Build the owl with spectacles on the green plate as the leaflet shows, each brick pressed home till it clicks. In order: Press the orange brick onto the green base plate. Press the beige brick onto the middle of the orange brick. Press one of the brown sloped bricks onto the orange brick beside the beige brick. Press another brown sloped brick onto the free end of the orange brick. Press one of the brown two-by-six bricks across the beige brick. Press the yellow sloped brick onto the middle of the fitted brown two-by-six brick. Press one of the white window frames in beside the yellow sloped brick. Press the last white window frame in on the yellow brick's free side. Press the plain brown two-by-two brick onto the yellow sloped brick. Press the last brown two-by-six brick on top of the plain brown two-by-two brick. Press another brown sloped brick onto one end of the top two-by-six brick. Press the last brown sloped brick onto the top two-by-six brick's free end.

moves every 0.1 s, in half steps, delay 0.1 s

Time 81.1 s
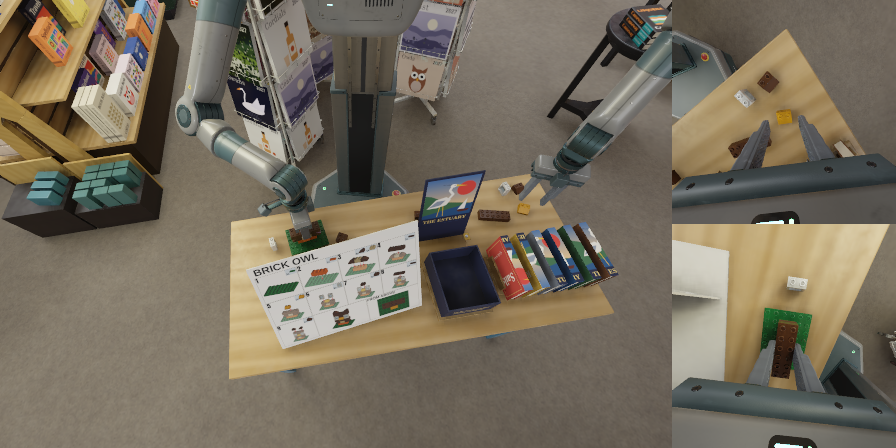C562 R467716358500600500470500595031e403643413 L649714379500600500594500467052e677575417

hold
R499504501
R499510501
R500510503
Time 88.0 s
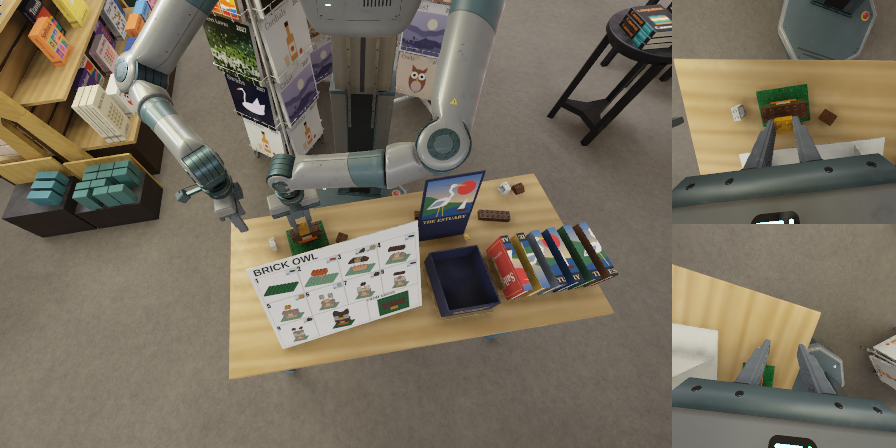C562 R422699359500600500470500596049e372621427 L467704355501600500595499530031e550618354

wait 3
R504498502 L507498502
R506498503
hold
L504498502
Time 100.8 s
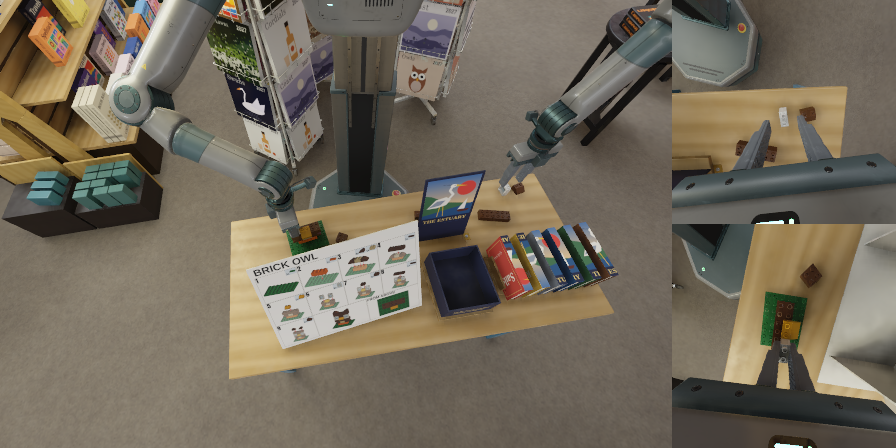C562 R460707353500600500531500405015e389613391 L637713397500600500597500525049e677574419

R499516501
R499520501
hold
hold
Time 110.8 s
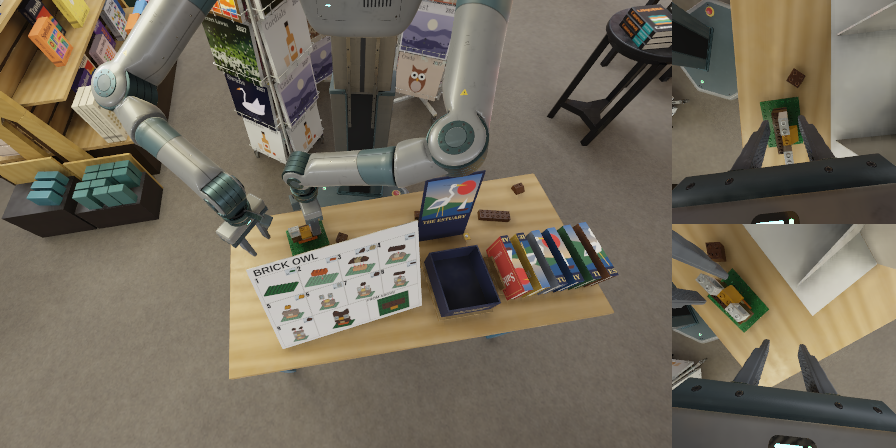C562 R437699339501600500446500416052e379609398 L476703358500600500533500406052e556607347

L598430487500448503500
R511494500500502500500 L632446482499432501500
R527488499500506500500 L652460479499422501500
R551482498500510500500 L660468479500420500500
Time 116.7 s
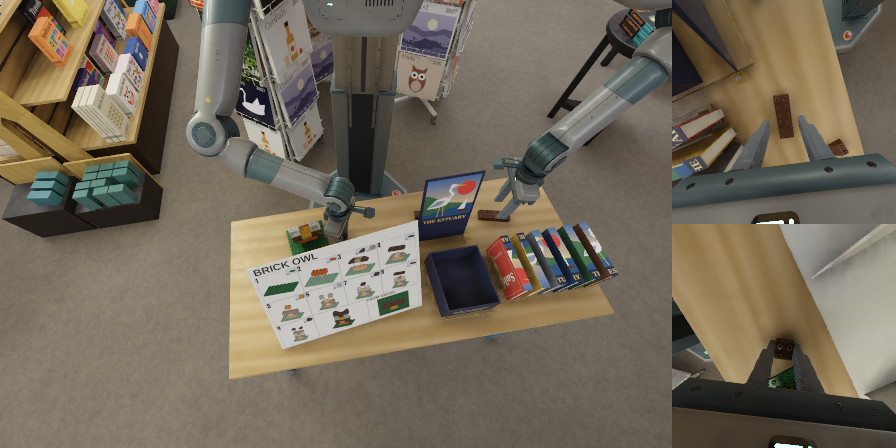C562 R496727355500600500463500407030e421633386 L623714372500600500511500599052e671586407

R494446503500494500500
R487418501500482500500
R480390500501466499500
R472370499501454499500
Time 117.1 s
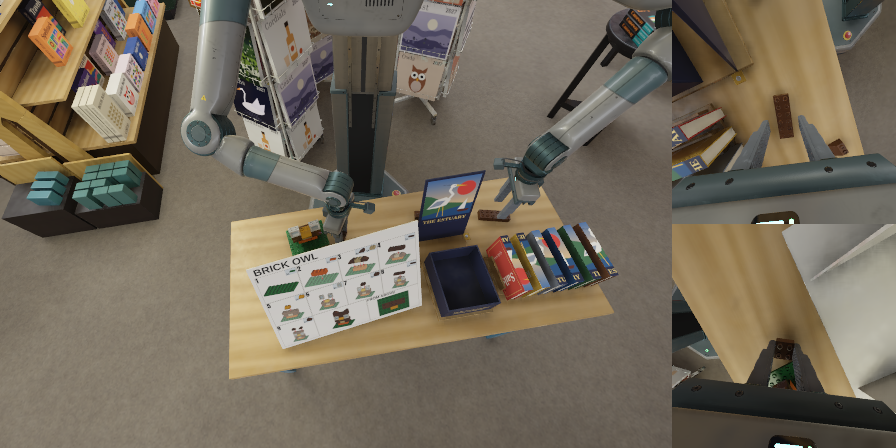C562 R496718355500600499468499405030e417628383 L623714373500600500511500599052e671586407

R453366500501446499500
R431376506500442500500
R404406512501440501500
R381442520501440501500
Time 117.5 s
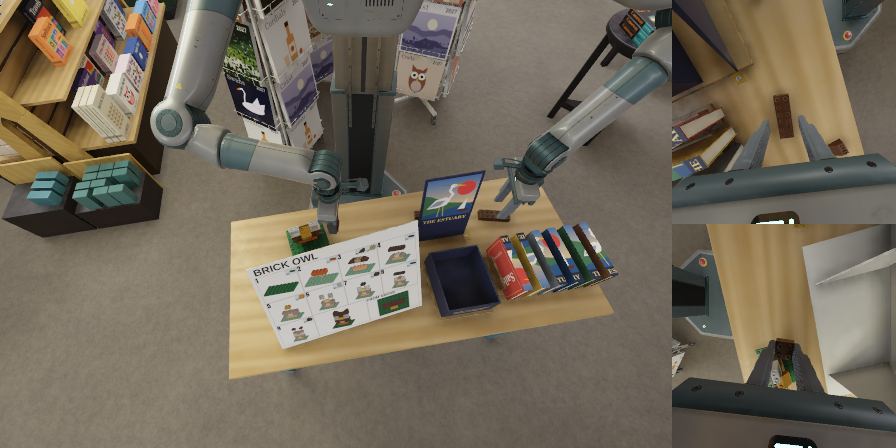C562 R488697355501600499497499400030e404615379 L623714372500600500511500599052e671586407

R381476520501446501500
R401502518501458501500
R433516511501472501500
R466520508
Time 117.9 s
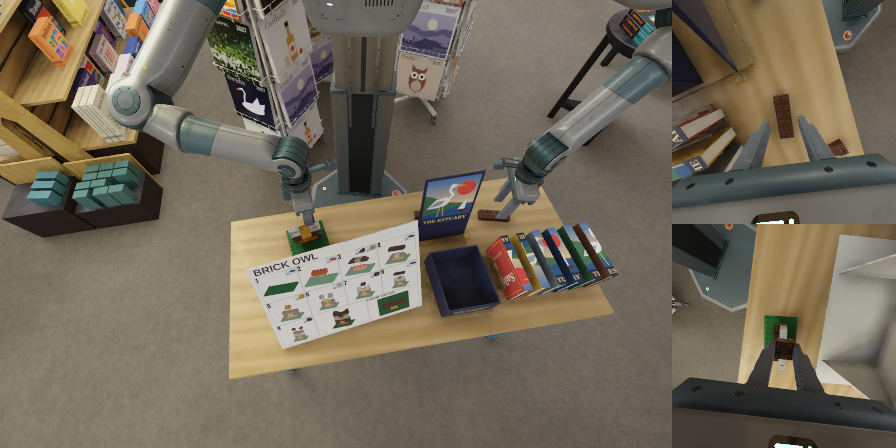C562 R469694358500600500528500404030e390607385 L623714373500600500511500599052e671586407

R487518504
hold
hold
hold
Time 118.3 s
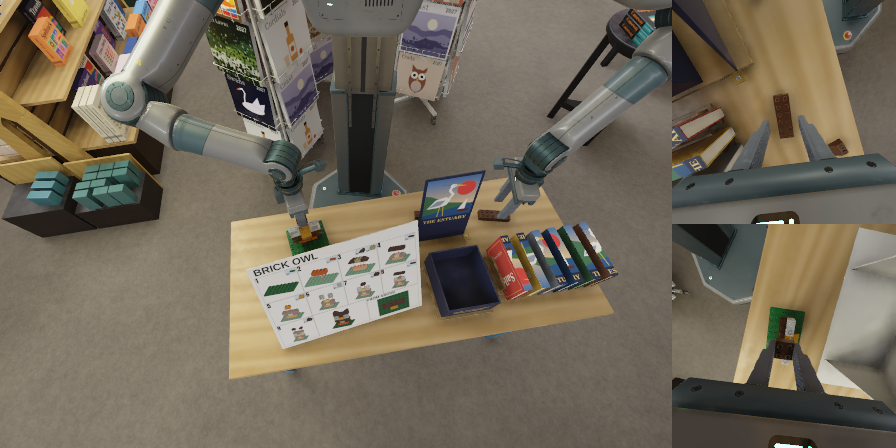C562 R467696358500600500530501405030e390608386 L623714372500600500511500599052e671586407

hold
hold
R497506500496498507500
R497514500494498514500
R497520500492498521500
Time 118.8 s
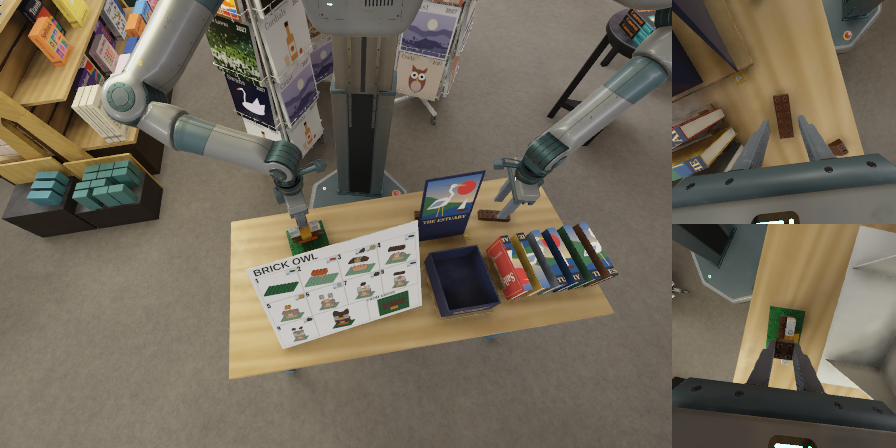C562 R467697358497600499531500405030e391608385 L623714373500600500511500599052e671586407

R499520501492500521500
R499518501494500517500
R499516501
R499512501
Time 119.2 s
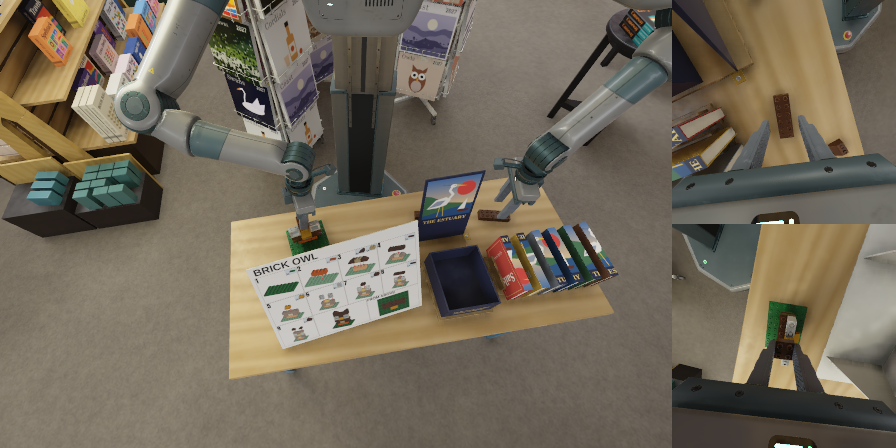C562 R467700358487599496531500405030e397611382 L623714372500600500511500599052e671586407

R501506504500500500500
R503502506502500493500
R501502504505500487500
R500502503506500480500
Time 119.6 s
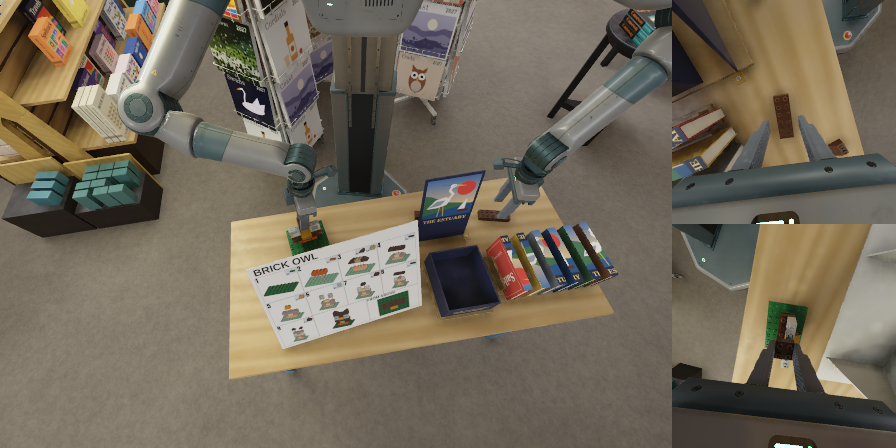C562 R468701358490599497531500405030e396612383 L623714372500600500511500599052e671586407

R499504501508500476500
R499504501
R499506501503500489500
hold
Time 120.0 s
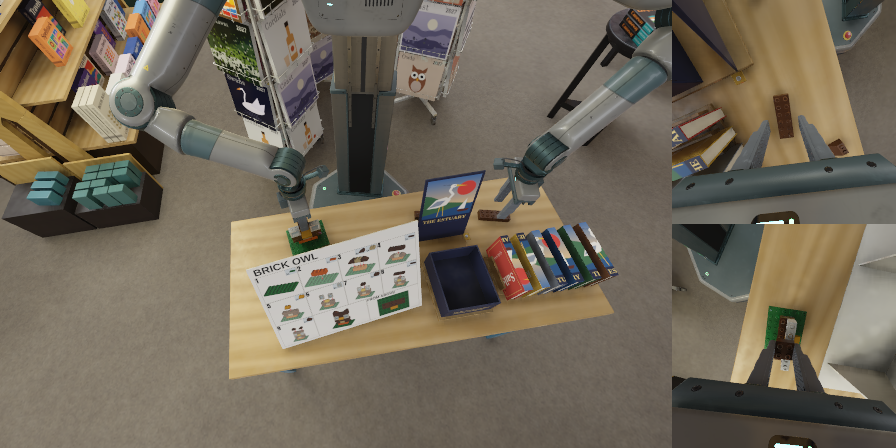C562 R468702358500600500531500405030e391611386 L623714373500600500511500599052e671586407

hold
hold
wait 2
R497504503
R497510503
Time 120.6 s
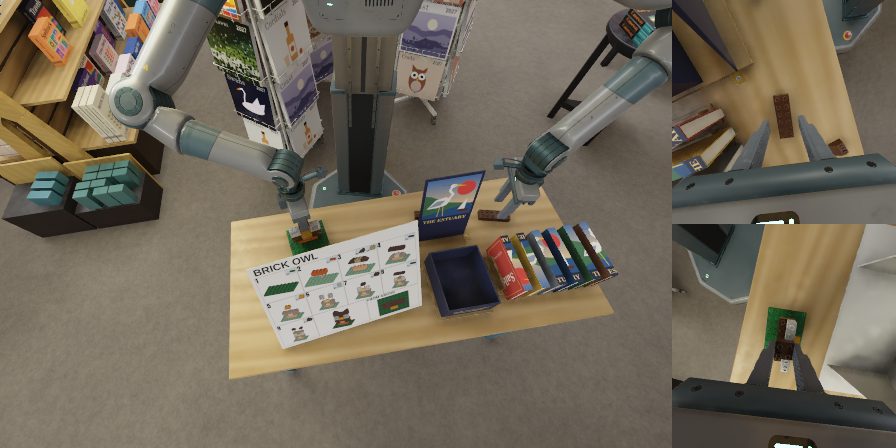C562 R468703358500600500531500405030e391611387 L623714373500600500511500599052e671586407

R499514501
R499516501
R499520501
R500522503
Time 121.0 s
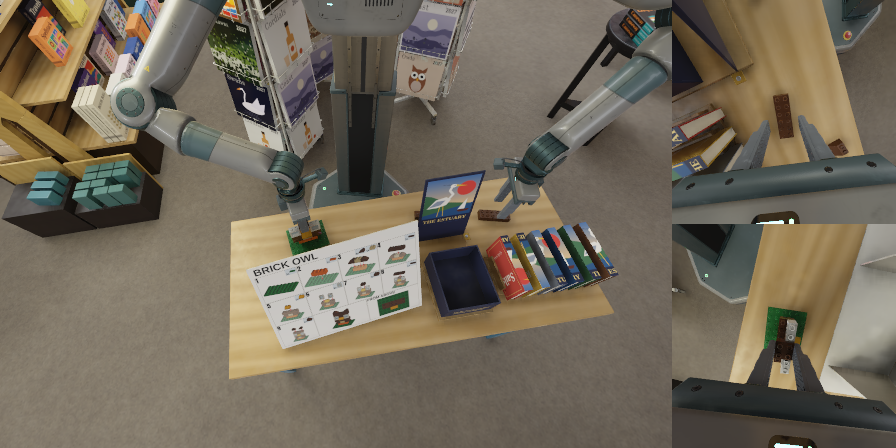C562 R468705358500600500531500405030e392612387 L623714373500600500511500599052e671586407

R498518504
R498512504
R498506504
R498502504
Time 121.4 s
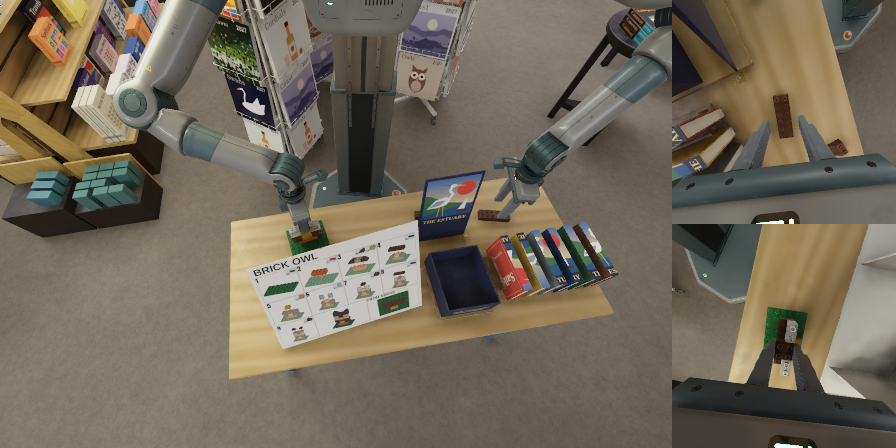C562 R468706358500600500531500405030e392613387 L623714373500600500511500599052e671586407

R498500504
L499496501
hold
hold
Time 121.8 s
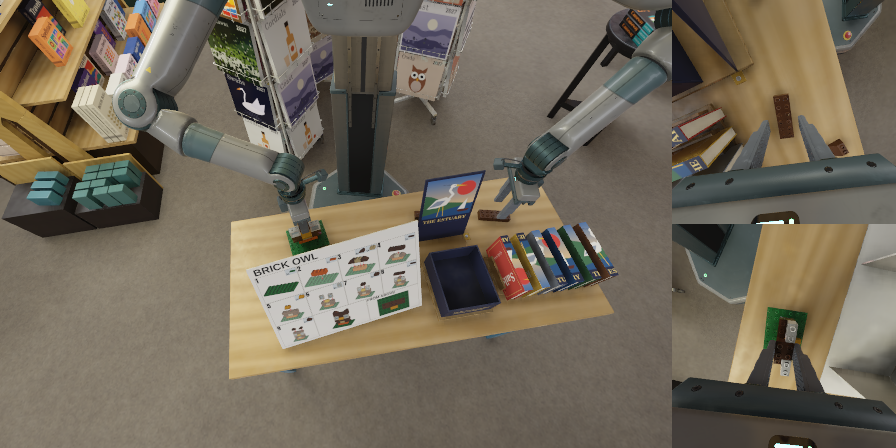C562 R468706358500600500531500405030e392613387 L623714372500600500511500599052e671586407

hold
L499512501
L500526503
L500544503
L500552503
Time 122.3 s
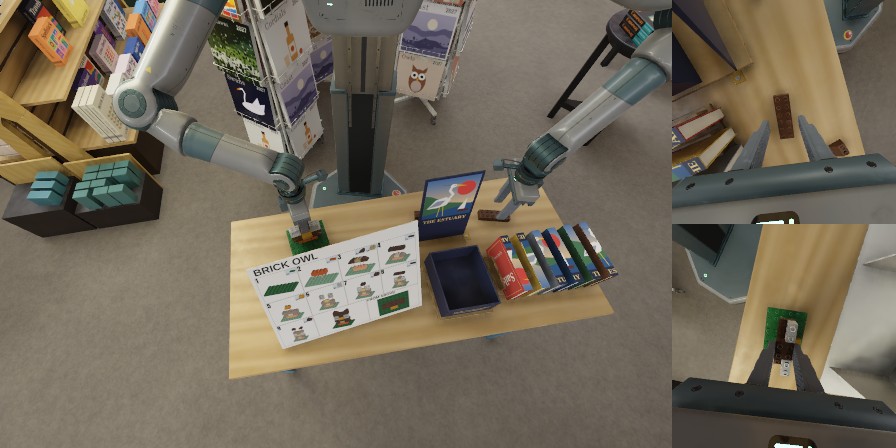C562 R468706358500600500531500405030e392613387 L623717372500600500511500599052e670588406

L499554501
L497546503
L499530501
L499514501
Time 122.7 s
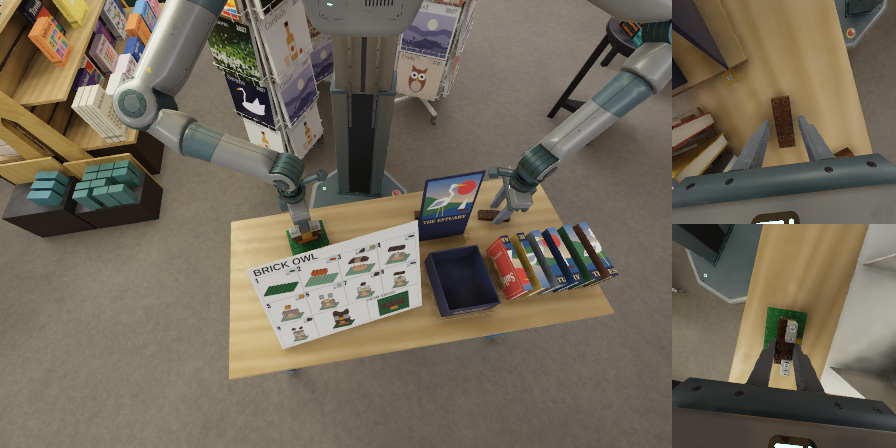C562 R468706358500600500531500405030e392613387 L623725373500600500511500599052e668594404

hold
hold
hold
R499500501500500500521 L497498503500500500460
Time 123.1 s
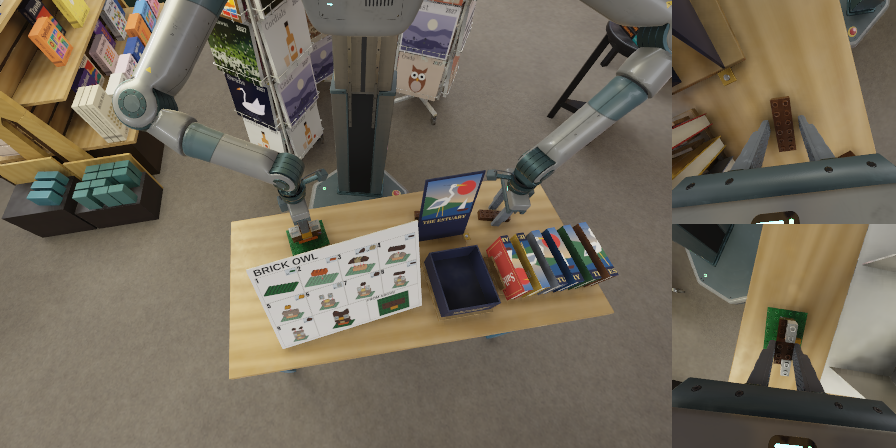C562 R468706358500600500531500405030e392613387 L623727372500600500511500599052e668594404

L497498503500500500460
L499498501500500500469
hold
R499494501
R499480501
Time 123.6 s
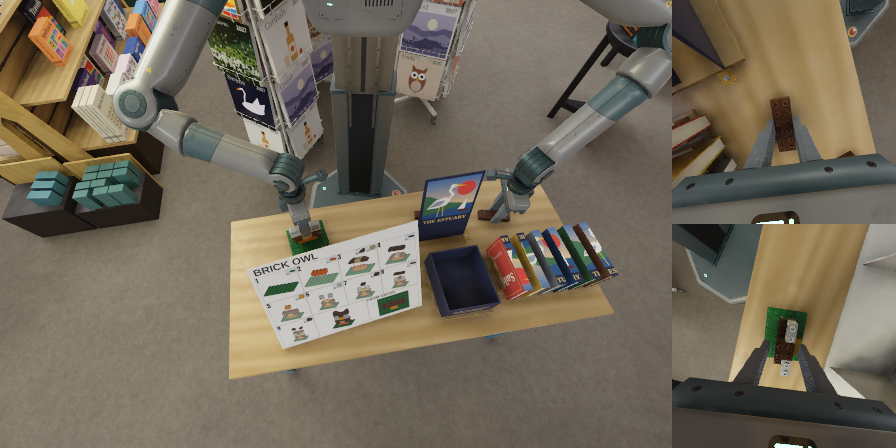C562 R468706358500600500531500405051e392613387 L623727372500600500511500599031e668594404

R494462506 L499494501
R471450522e466468508 L499478501
R445446544e439458528 L499456501
R412458570 L499420496
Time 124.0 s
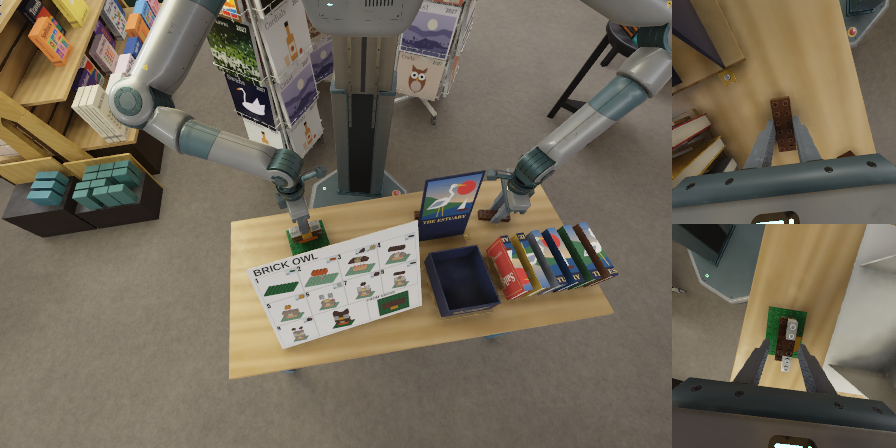C562 R464699360500600500531500405051e387609389 L623724372500600500511500599031e669593405

R391476591500496500500 L495390489
R377494606 L492362474500502500500
R376504611 L487348463
R379510613 L483342450
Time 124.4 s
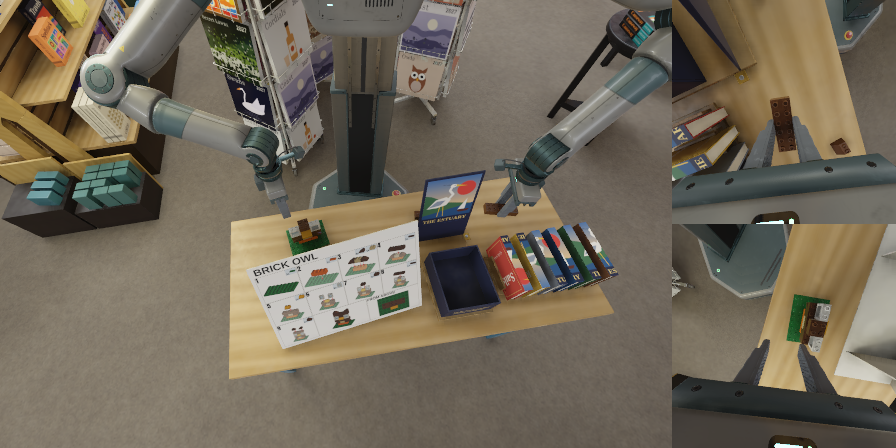C562 R446697376500600499532500405051e371602405 L622705369500600500511500599031e673582409

R385512608500502500500 L476342440500502503500
R403510593 L467346434
R426504571500504500500 L458348430e496466476
R455500543 L441356427501498501500
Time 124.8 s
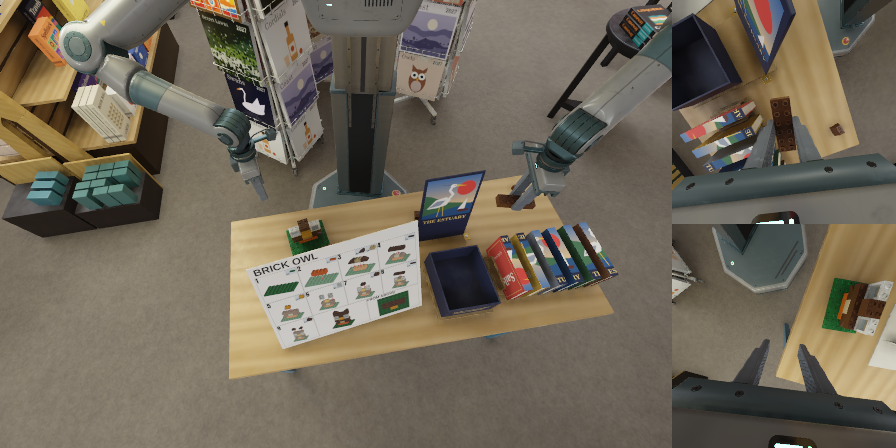C562 R429699391500600499531499405051e359596424 L618679358499600500512501599031e675574410

R477500522 L422366428501494501500
L398384434501490501500
L375404445500486500500
L354430460500482500500
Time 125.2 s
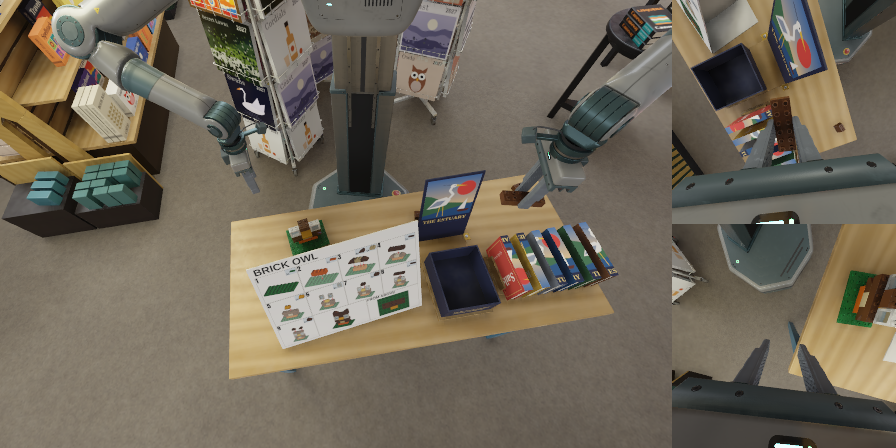C562 R426699394500600499531499405051e357595427 L606661348498600500508500600031e670574397

L341452473499480499500
L332474484499478499500e397544361
L328490493499478499500
L327502499500480500500
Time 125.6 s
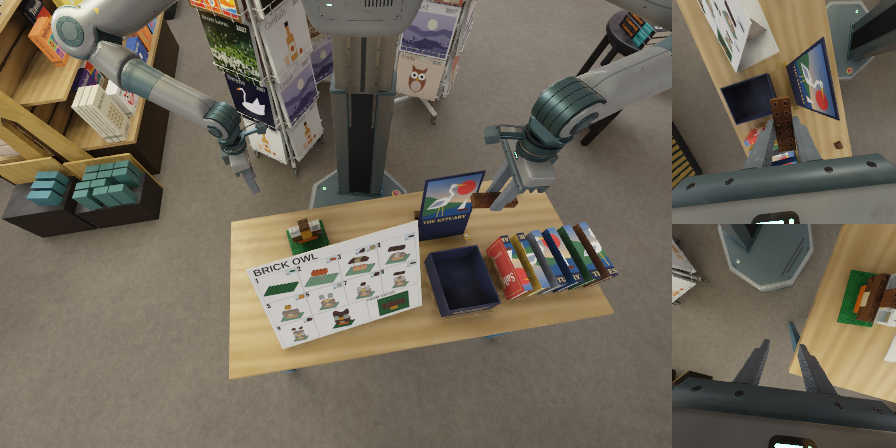C562 R426699394500600500531500405051e357595427 L577654343500600500496500600031e655581376

L327508502500482500500
L327510499500486500500
L328508496e344542398
L329506492e338532409
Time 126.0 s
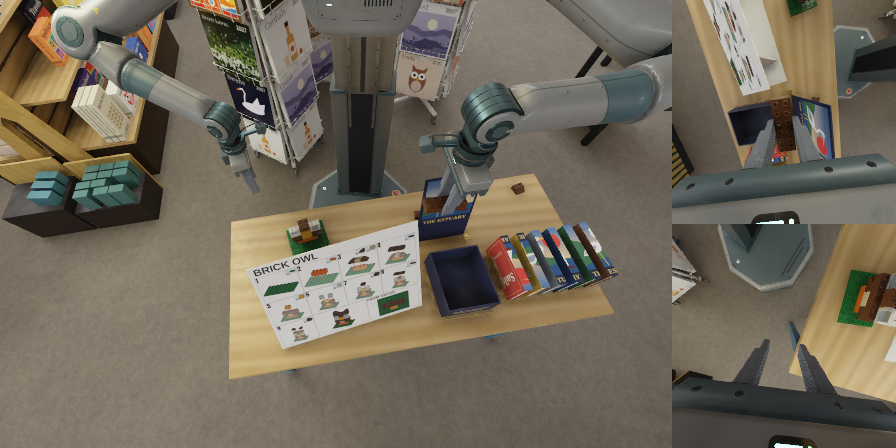C562 R426699394500600500531500405051e357595427 L552655342500600500487500599031e632590357

L329506492499502501500
L330512496499504501500
L333522508
L337534521499500501500
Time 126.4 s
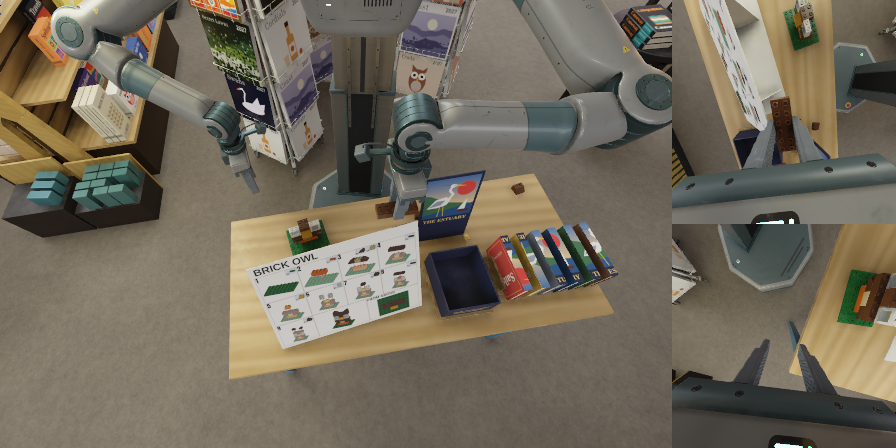C562 R426699394500600500531500405051e357595427 L524657341501600500488500599031e605594345

L341546533499494501500
L345556543499488501500
L352566551499484501500
L359576555499482501500
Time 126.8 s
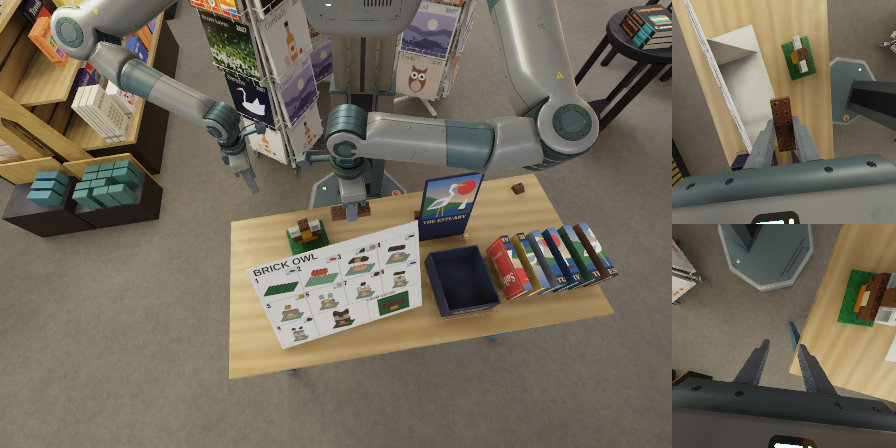C562 R426699394500600500531500405051e357595427 L498665346501600500484500599031e579602343

L366584554499482501500
L379598553499482501500
L393606547499484501500
L424602537499486501500
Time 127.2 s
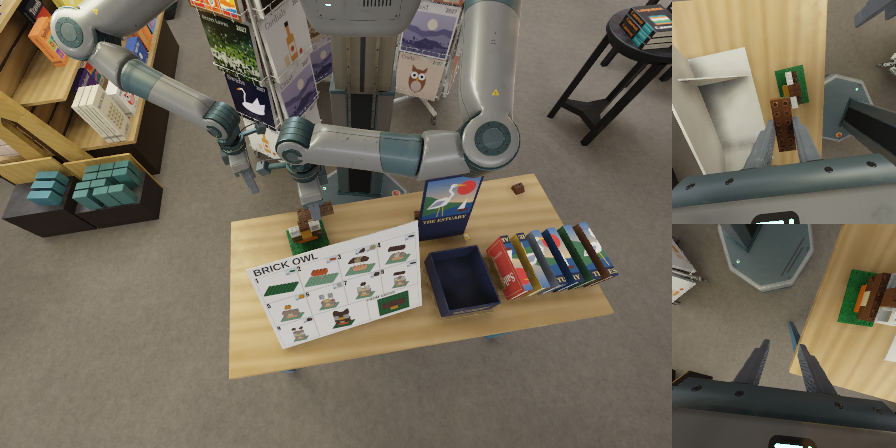C562 R426699394500600500531500405051e357595427 L473682355502600500473500596031e557612349

L453586523
L481562512
L496538504
L503520503500500503500
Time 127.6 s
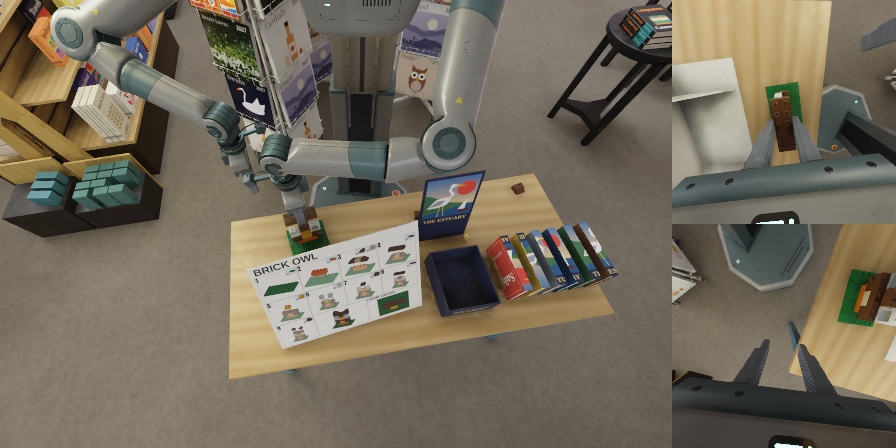C562 R426699394500600500531500405051e357595427 L467693358501600500470500595031e551618354

hold
hold
hold
L501498501
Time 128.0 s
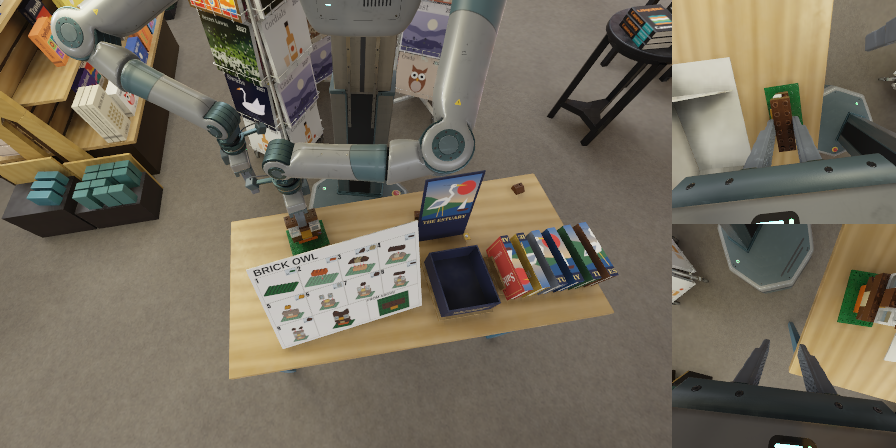C562 R426699394500600500531500405051e357595427 L467695358500600500470500595031e552619354

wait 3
R504498502 L506498503
hold
hold
R504498502 L504498502
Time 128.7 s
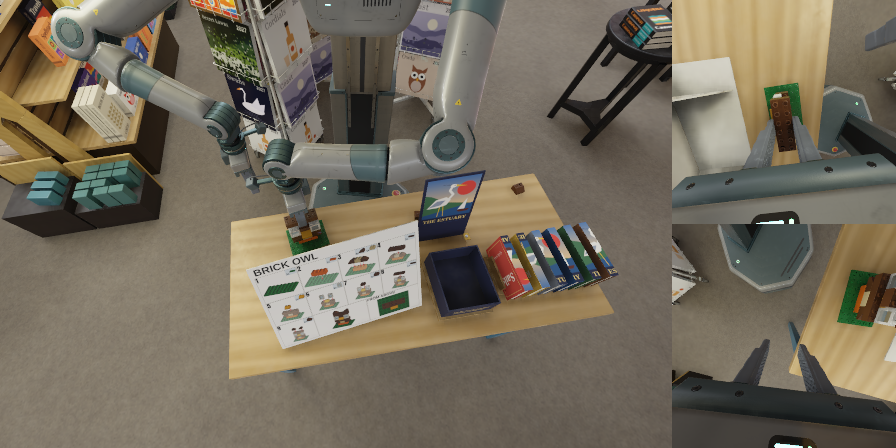C562 R426699394500600500531500405051e357595427 L467695358500600500470500595031e552619354

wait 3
L503506503
L503514503
L503520503
L503520503
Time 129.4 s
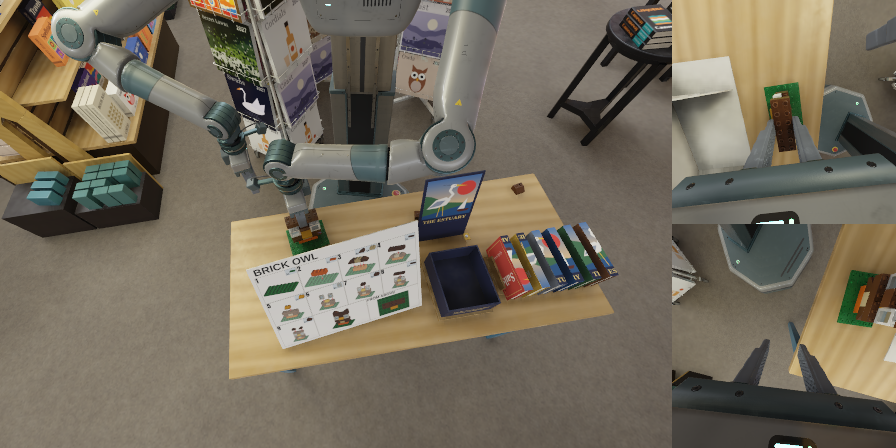C562 R426699394500600500531500405051e358595427 L468696358501600500470500595031e552619355

L503518503
L503516503499500501500
L501512501
L501512501
